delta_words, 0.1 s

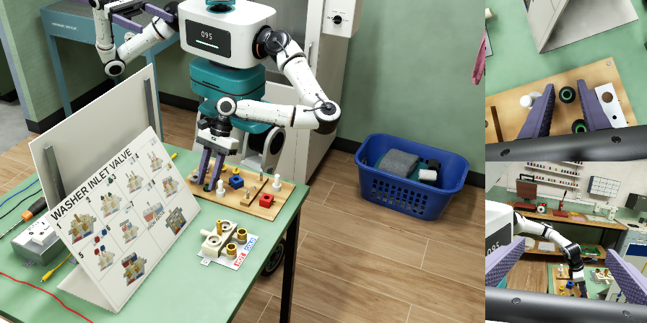R -282 563 1527, 80 12 -58, -58 -3 -81, 128. L -113 964 1201, -26 90 -35, -80 0 59, 36. Base. Camera 992, 0 59 81, 100 0 0

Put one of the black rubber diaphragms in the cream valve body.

L right 0 close 29 B500500500
